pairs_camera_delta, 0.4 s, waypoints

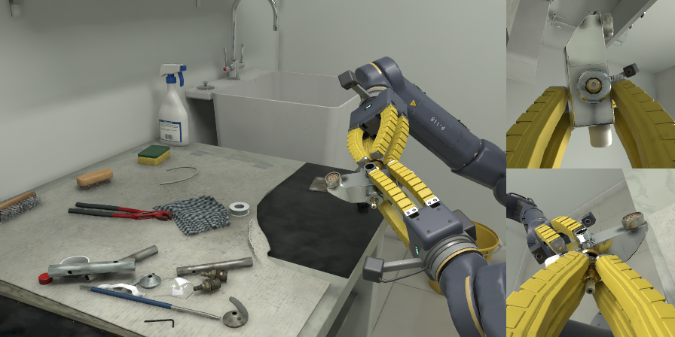R 196 -6 746, -21 68 -70, -64 45 62, 4. L 203 25 708, -27 -54 80, -34 -72 -61, 38. Camera 493, 1 -93 -36

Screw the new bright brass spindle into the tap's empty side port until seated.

R: position x=-1 y=+5 z=-7 grip=-4 | L: position x=+0 y=-1 z=+0 rotation rx=+0.1 ry=+0.1 rz=+0.5 grip=-11
